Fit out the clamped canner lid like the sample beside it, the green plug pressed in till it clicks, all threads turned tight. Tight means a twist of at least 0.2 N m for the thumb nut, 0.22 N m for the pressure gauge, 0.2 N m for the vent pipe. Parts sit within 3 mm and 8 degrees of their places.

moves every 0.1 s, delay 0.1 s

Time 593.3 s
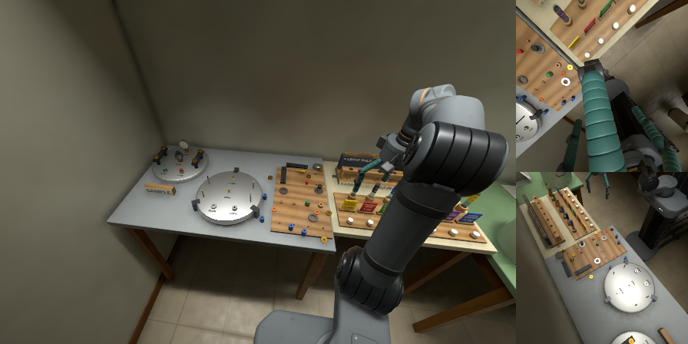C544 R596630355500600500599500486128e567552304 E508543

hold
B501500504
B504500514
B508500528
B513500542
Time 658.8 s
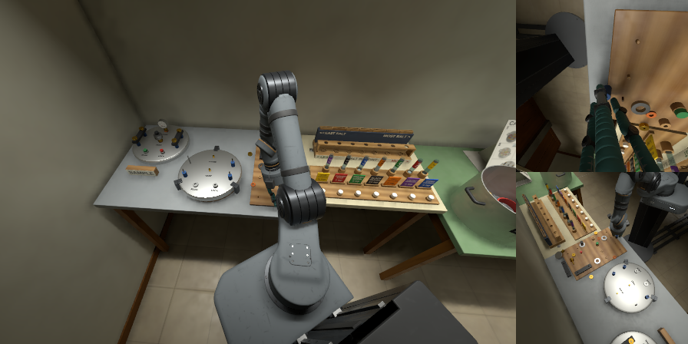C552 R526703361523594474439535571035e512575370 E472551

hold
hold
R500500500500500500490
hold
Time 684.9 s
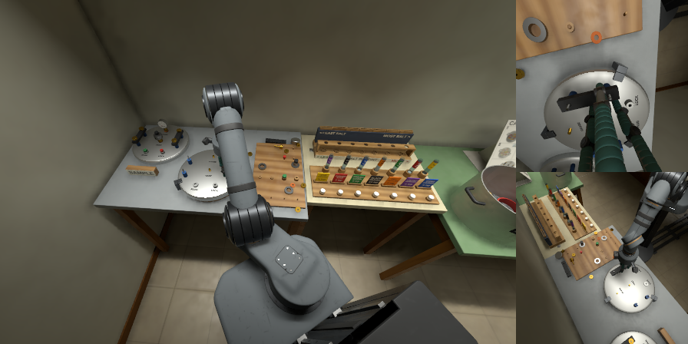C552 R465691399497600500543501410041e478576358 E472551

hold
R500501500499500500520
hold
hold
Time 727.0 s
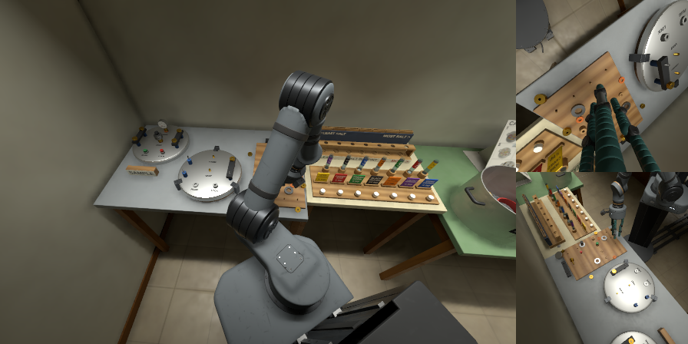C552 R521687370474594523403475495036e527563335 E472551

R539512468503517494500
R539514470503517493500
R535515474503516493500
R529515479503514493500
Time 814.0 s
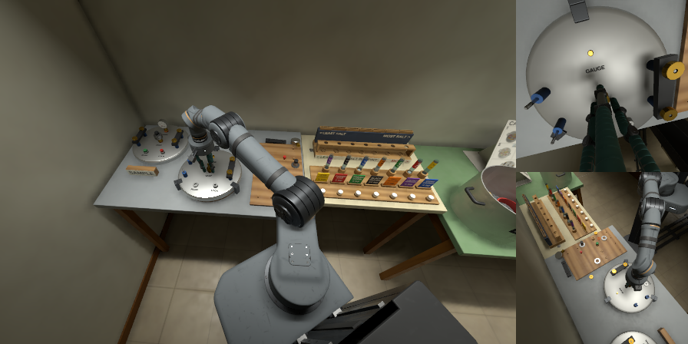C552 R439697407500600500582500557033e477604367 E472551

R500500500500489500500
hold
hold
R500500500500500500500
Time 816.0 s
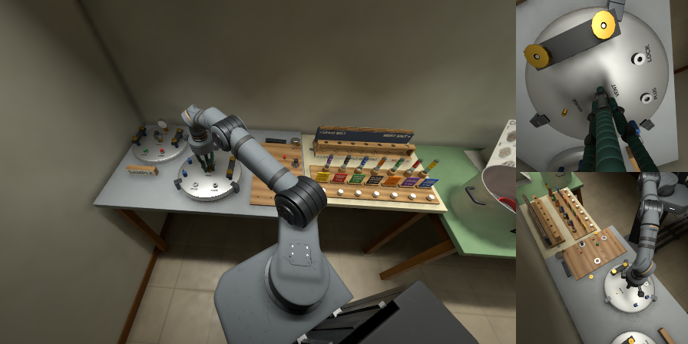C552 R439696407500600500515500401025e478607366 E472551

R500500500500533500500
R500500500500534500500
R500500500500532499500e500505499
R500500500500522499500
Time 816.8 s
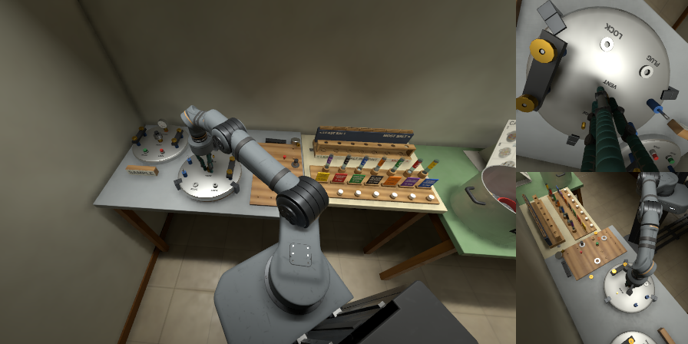C552 R439697407501600500464501407025e478609366 E472551

hold
hold
hold
hold
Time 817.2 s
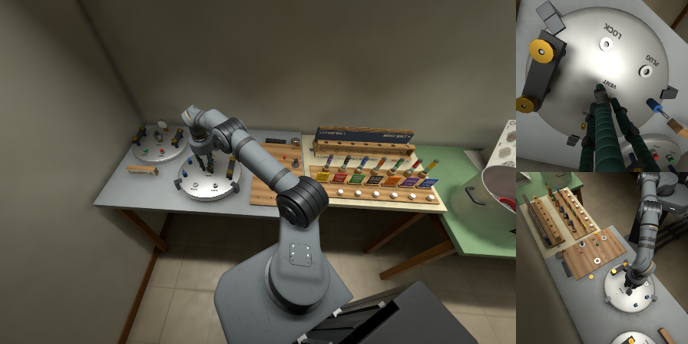C552 R439697407500600500463500407036e479609366 E472551

hold
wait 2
R500488500
R500475500
R501467500500501500500
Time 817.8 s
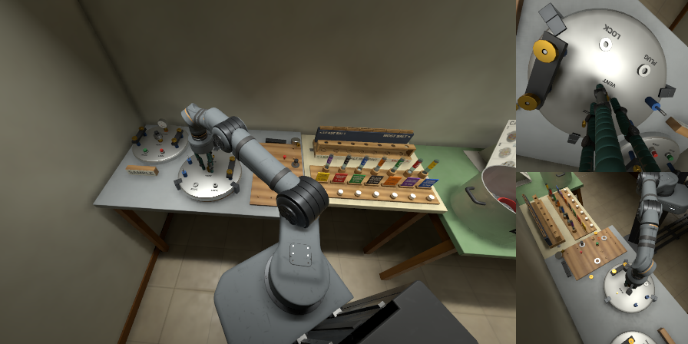C552 R439693407500600500463500407036e479608366 E472551

R504468500500502500500
R516476502500504500500
R529486505500506499500
R543492507500508499500
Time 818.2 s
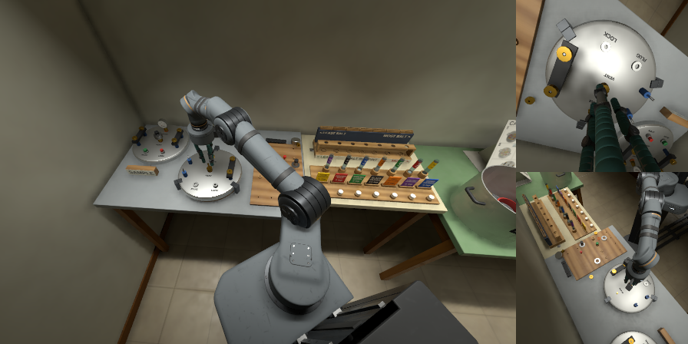C552 R446681409500600500458500409036e485598365 E472551

R551495508499509500497e539492502
R555498508499510500500
R555499508500510500500
R555500507500510500500
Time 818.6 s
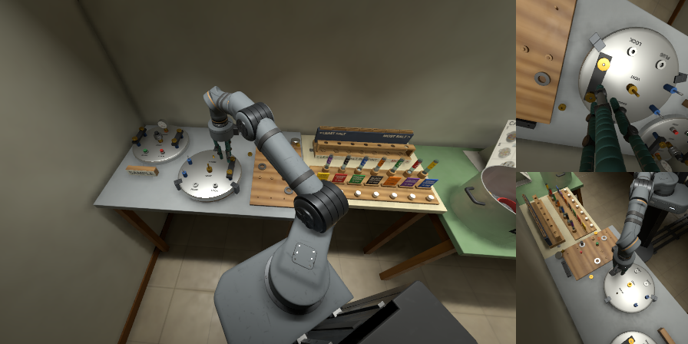C552 R468680412500600500445500416033e502594365 E472551

R554501507499510500500
R555502508499510500500
R555503509500510500500
R555503508500511500497
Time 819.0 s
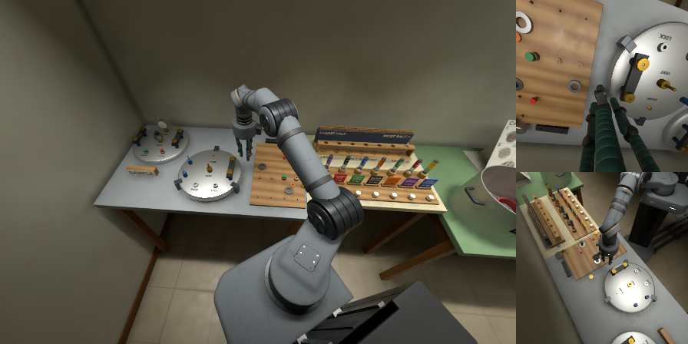C552 R492681415499600500434500425033e518591364 E472551

R555503508500511499500e533503501
R555505508499510499500e533505501
R555506508500510500500
R555506509500510500500
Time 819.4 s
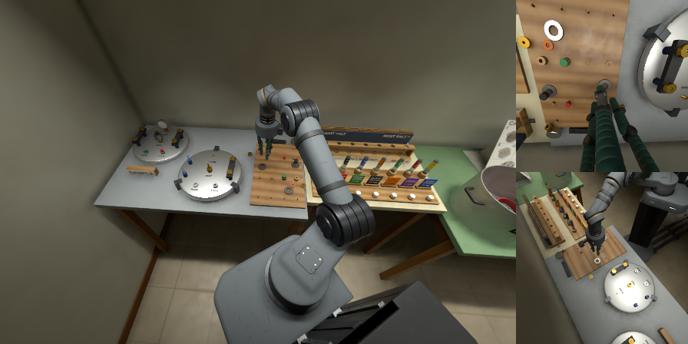C552 R512683418500600500424500435030e529592365 E472551

R554506508500510500500
R554508508500510500500
R552510508500510499500
R546511507500508499500
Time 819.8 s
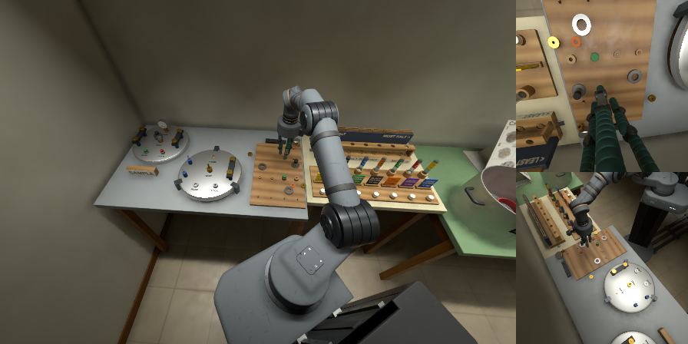C552 R536686422499600500415499447030e543594366 E472551

R538512506500507499500
R524513504500506500500
R511513502
R503510501501501499500
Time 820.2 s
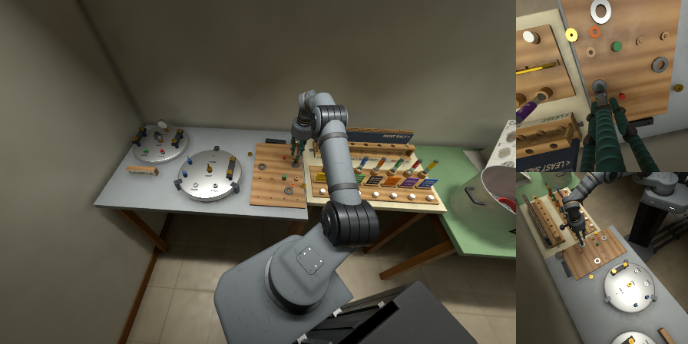C552 R549692424499600499410499456030e552599369 E472551

R501504500501501499500
R500501500
hold
hold
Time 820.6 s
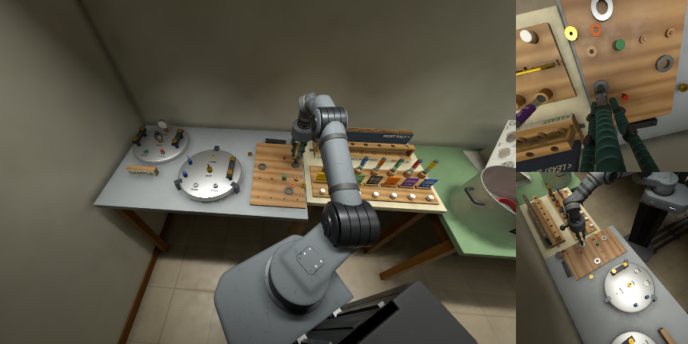C552 R550693424500600500410500457030e552599368 E472551

R500507500
R500514500
R500517500
R500516501e500513503
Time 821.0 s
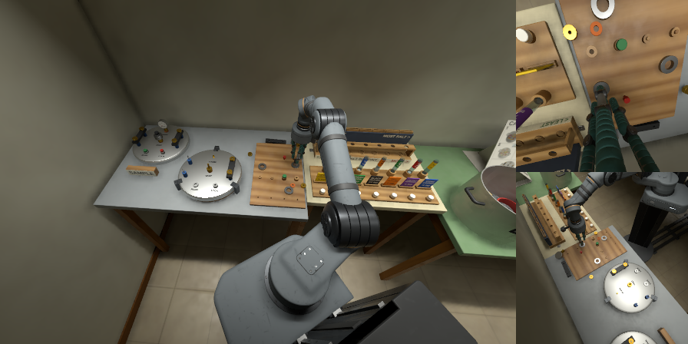C552 R550698424500600500410500457030e552602369 E472551

R500513500e501512500
R500509500
R500504500500500500500
R500502500
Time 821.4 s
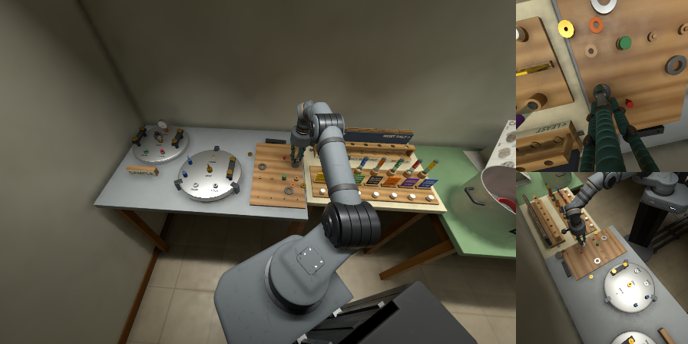C552 R550702424500600500410500457030e552606370 E472551

hold
R500500500500500500489
hold
hold
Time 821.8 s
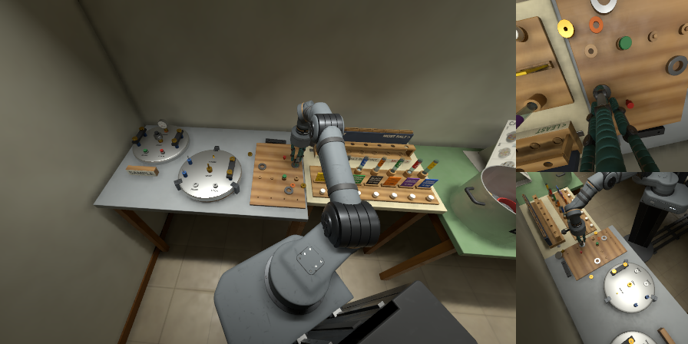C552 R550702424500600500410500457026e552606370 E472551

R500500500
R500500500500500500490
R500500500500500500490
R500500500500500500490
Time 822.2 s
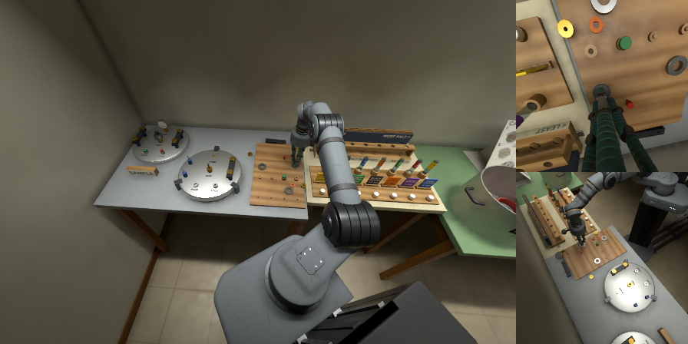C552 R550702424500600500410500457021e552606370 E472551

hold
hold
hold
R500490500
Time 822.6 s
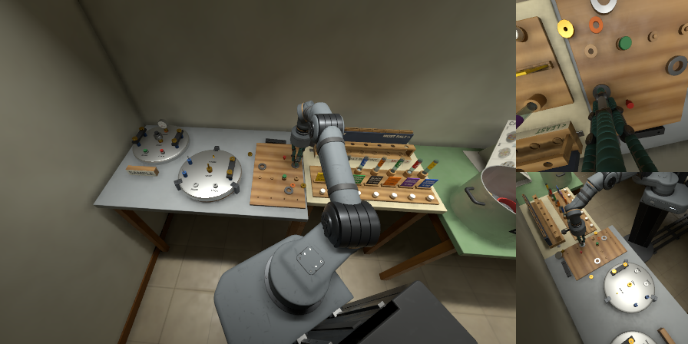C552 R550702424500600500410500457021e552606370 E472551

R497480499500498500500
R486476498500496500500
R473478496500494500500
R461479494500492500500
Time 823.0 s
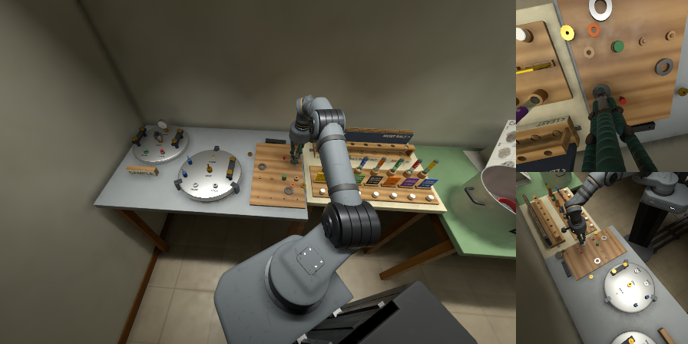C552 R544693423500600500412500452021e549599368 E472551

R454479493500491500500
R451480492499490500500
R450481493499490500500
R450483493499490500500e472493495
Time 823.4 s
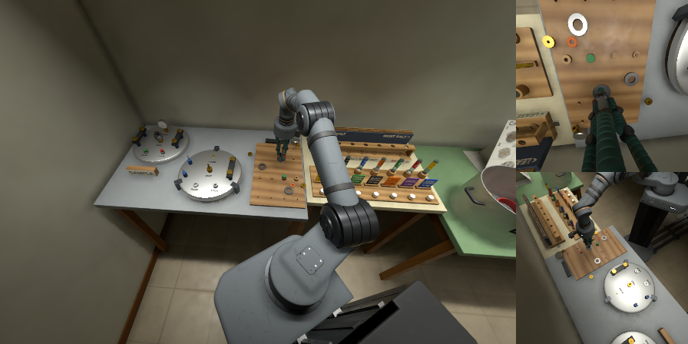C552 R527686421500600500419500441021e540594366 E472551

R450484493500490500500
R449484492500490500500
R449484492500490500500
R449485492500490500500
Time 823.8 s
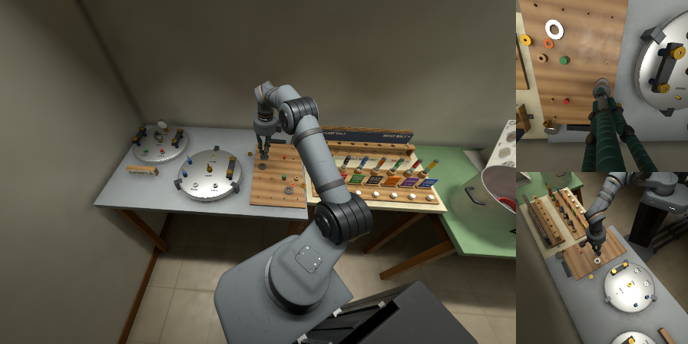C552 R505678417500600500429500430021e527590365 E472551

R448485493500490501500
R449486492500490500500
R449487493500490500500
R448488492500490500500
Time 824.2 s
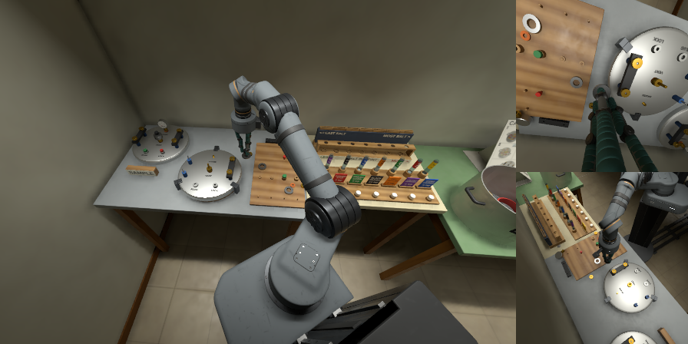C552 R480672414501600500441500419021e510588364 E472551

R448488492500490501500
R448489492500490500500e463505500
R449489493500490500500e462508501
R450492493500491500500
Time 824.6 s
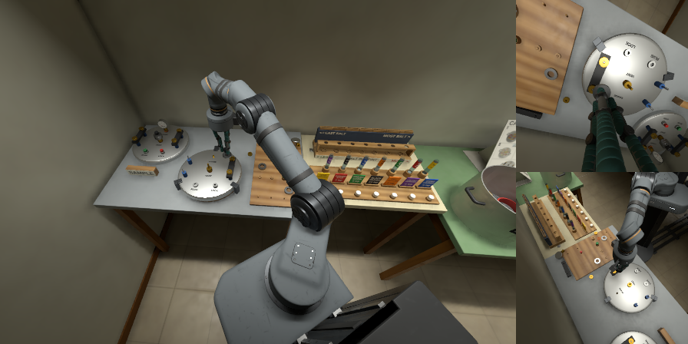C552 R460667411500600499453500412021e498588364 E472551

R453495493500491500500
R460499493501492500500
R469503495501493501500
R484509498500496501500
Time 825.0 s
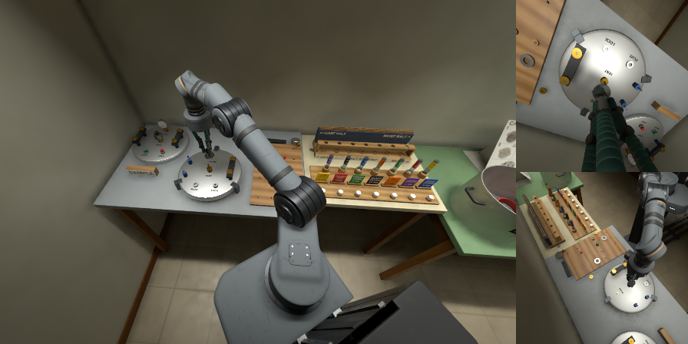C552 R442666408501600500464500407021e483591364 E472551

R495512500500498501500
R500510501
R501504500
R500500499500500500500
